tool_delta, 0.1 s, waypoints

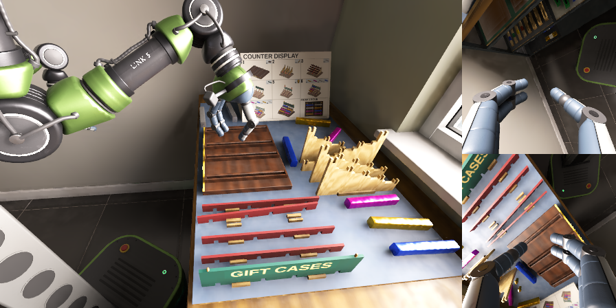R 5 285 431, 0 100 0, -86 0 51, 36, tips 0 -27 145, 12 26 147, -12 26 147. L -499 411 683, 28 90 33, -38 42 -82, 36, tips 0 27 146, 12 -26 147, -12 -26 147. Base. Camera 523, 0 64 77, 100 -1 0

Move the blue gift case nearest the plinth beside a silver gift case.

R500501500500500500501t500500500i500500500m500500500 L499500500499500501501t500500500i500500500m500500500 B507483565
